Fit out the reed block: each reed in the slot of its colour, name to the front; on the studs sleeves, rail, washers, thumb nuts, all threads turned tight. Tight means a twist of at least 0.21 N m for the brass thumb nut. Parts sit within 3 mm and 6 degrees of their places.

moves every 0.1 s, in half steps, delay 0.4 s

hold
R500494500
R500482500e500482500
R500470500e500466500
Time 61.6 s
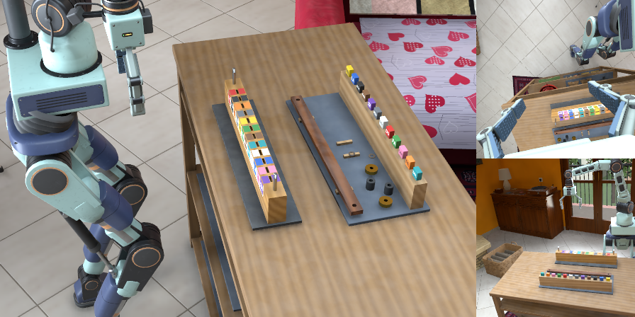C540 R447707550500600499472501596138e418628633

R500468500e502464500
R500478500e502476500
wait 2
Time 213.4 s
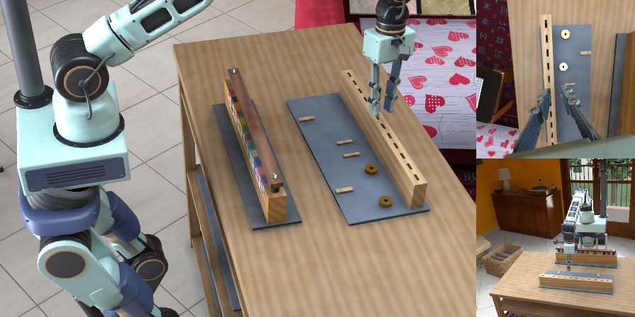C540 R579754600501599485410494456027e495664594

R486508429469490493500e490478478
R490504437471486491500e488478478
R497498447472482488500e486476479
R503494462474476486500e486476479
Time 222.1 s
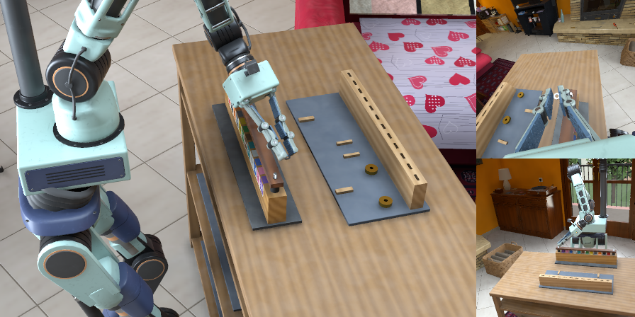C540 R519750557542561433415501448015e465630571

hold
R500500500
hold
hold
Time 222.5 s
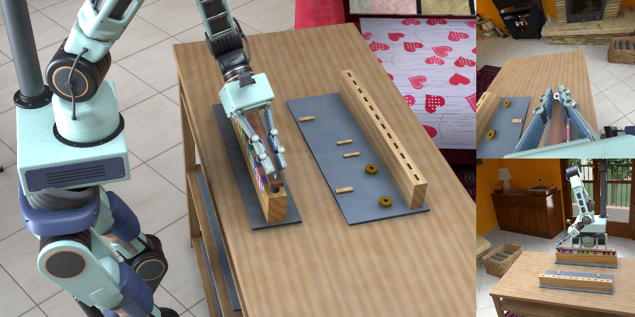C540 R516753553537561430411501454015e467632570

R499504502
R499508502
R500508500
R502506500
R502504500
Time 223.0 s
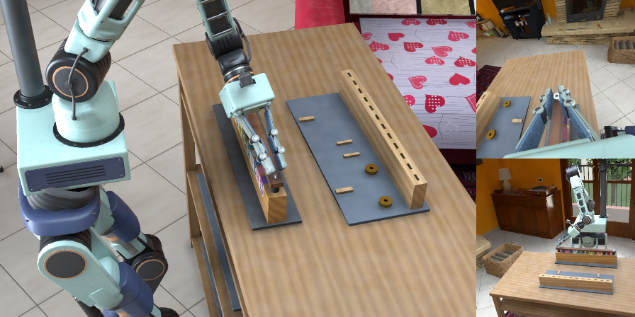C540 R516753553537562430411501454015e468632570

R502506500
R500506498
R500506498
hold
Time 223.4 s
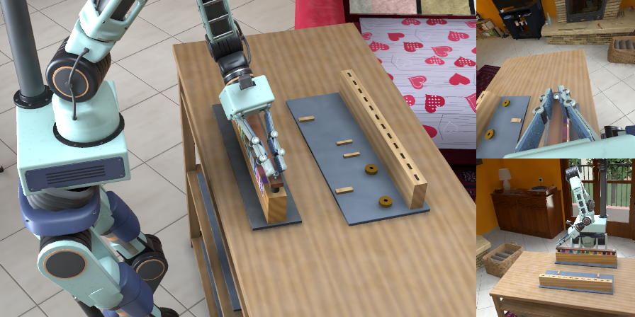C540 R516755553537561430411501454015e469633570

hold
R500500500
hold
hold
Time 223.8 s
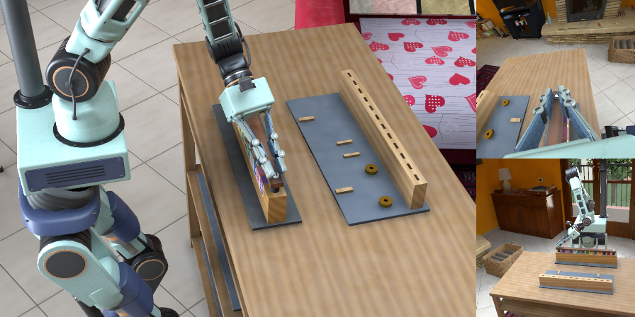C540 R516756553537561430411501454015e470634570

R500504500
R500506500
hold
R500502500
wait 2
R500500500500500500512
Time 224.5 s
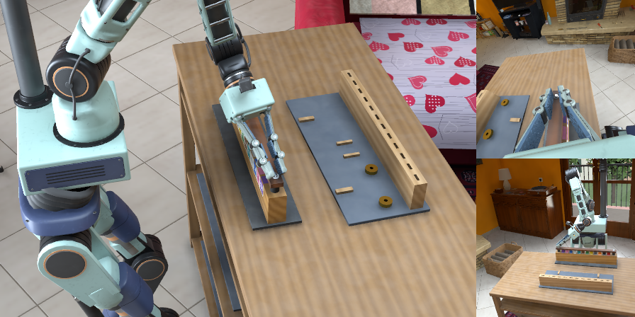C540 R516756553537561430411501454015e471634570

hold
hold
hold
hold
hold
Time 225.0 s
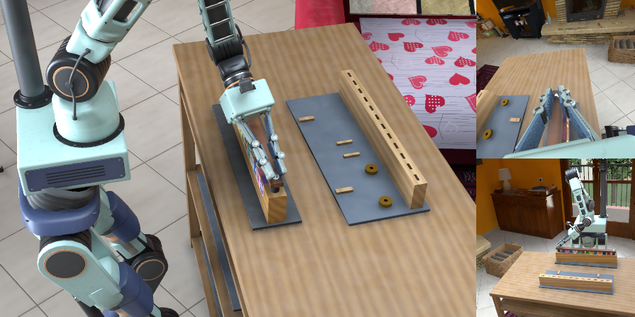C540 R516757553537561430411501454022e471634570

R500496500
R500494500
R500494500
R500498500
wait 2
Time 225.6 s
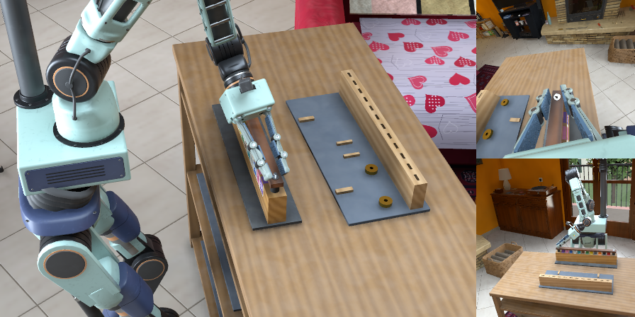C540 R516756553537561430411501454027e471634570

R510478506503496503515
R521460511507490504500
R534466520514482507500
R546482527518476512500
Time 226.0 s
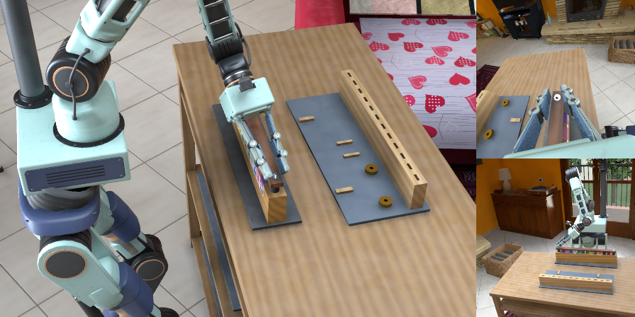C540 R516756553537561430411501454027e470633570

R553494530518474514500
R555498529518472514500
R551500530518472514500
R551500530519472516500
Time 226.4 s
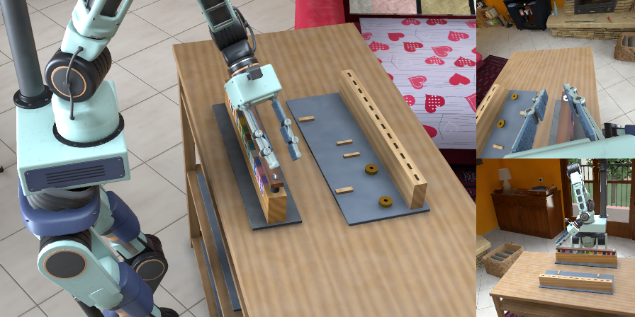C540 R523749557541570441418500443042e459627568

R553500530517472516500e504506468
R553500530517472516500
R553502530515472517500
R551502530513472517500
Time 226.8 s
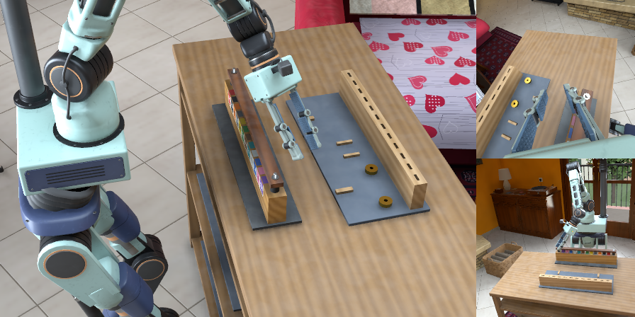C540 R534749563542580457429499429042e456625566

R551502530513472519500
R551500530511472520500
R551500530509470520500
R551502530509472520500
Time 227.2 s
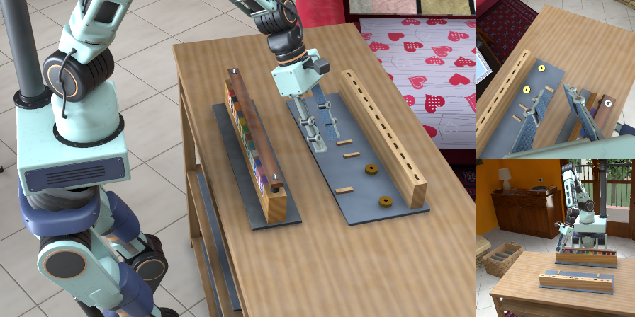C540 R547749571537590477448499415042e461630556

R551502530509472520500
R553502530507472521500
R553510530505472521500
R549522531503472520500
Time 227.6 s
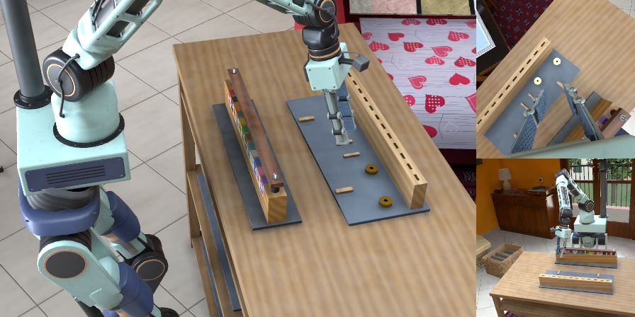C540 R558749577525596490467499406042e473640547

R542554526503476518500
R534584518502482514500
R523598511500490508500e547580513
R514598507499494502500
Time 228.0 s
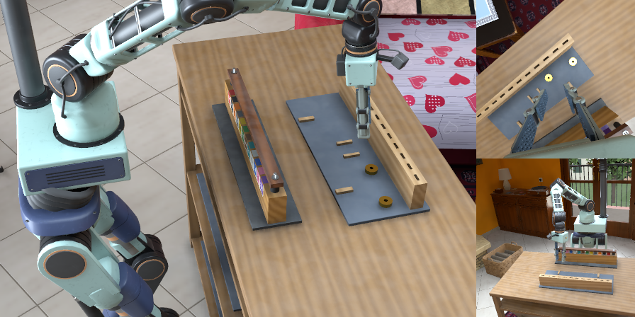C540 R568750583511599498485499401042e484652545

R505580503
R502554500
R500526500501500498500
hold
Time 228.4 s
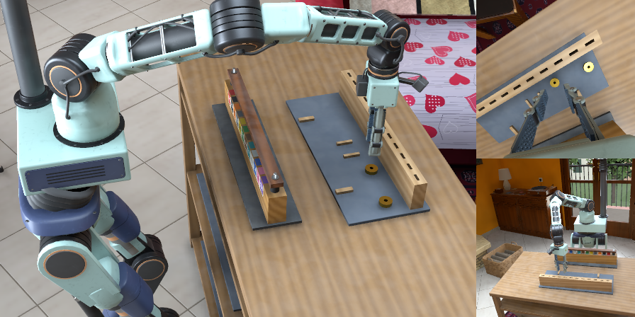C540 R574769587500600499497499400042e498671550

hold
R500498500500500500500
hold
R500500500500498500500
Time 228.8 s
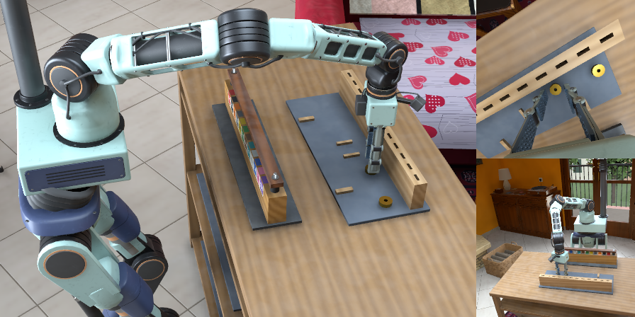C540 R575779587501600499498499400042e501678550

R500500500500492500500
R500500500500486500500
R500500500500484500500
R500500500500484500500
hold
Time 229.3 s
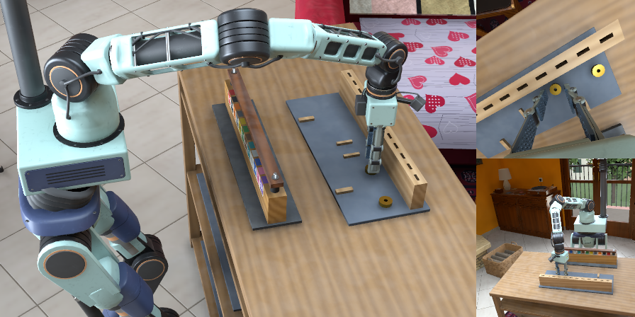C540 R575779587501600499499499400042e501678550

hold
R500522500
R500540500
R500530500
